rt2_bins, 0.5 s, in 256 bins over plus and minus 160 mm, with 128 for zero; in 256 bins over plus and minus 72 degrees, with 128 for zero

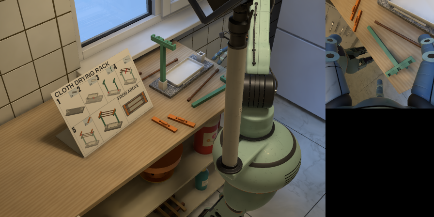R 331 -307 135, 7 65 -76, 14 -76 -64, 142, tips 0 -93 140, 81 47 140, -81 46 140. Base. Camera -539 1035 1289, 51 -54 -67, -73 -69 0

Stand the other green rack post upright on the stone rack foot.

0 118 118 116 127 141 113 0 128 128 128 128 128 128 128 128 128 128 128 128
